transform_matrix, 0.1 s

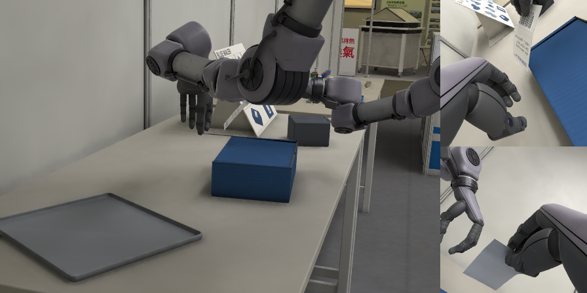R 562 -27 1014, 52 67 -53, 33 42 85, 0, tips 15 43 123, 21 54 125, 5 55 124, -11 53 121, -29 53 109. L 557 131 958, 0 0 -100, -73 69 0, 24, tips 15 -28 124, 22 -67 125, 5 -67 125, -13 -67 122, -32 -68 109. Base. Camera -531 894 1242, 78 -58 -24, -59 -80 3
right matrix: -0.786 0.331 0.521 0.562 0.618 0.415 0.668 -0.027 0.005 0.847 -0.531 1.014; gripper: 0.000; thumb: 0.015 0.043 0.123; index: 0.021 0.054 0.125; middle: 0.005 0.055 0.124; ring: -0.011 0.053 0.121; little: -0.029 0.053 0.109
left matrix: -0.688 -0.725 0.000 0.557 -0.725 0.688 0.001 0.131 -0.001 0.000 -1.000 0.958; gripper: 0.024; thumb: 0.015 -0.028 0.124; index: 0.022 -0.067 0.125; middle: 0.005 -0.067 0.125; ring: -0.013 -0.067 0.122; little: -0.032 -0.068 0.109
base: 0.000 0.000 0.000

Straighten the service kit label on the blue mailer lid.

right matrix: -0.786 0.331 0.522 0.563 0.618 0.415 0.667 -0.027 0.004 0.848 -0.531 1.014; thumb: 0.016 0.048 0.121; index: 0.021 0.050 0.123; middle: 0.005 0.052 0.123
left matrix: -0.688 -0.725 0.002 0.558 -0.725 0.688 -0.001 0.130 -0.001 -0.003 -1.000 0.958; thumb: 0.015 -0.027 0.124; ring: -0.012 -0.067 0.122
base: -0.034 0.032 -0.051
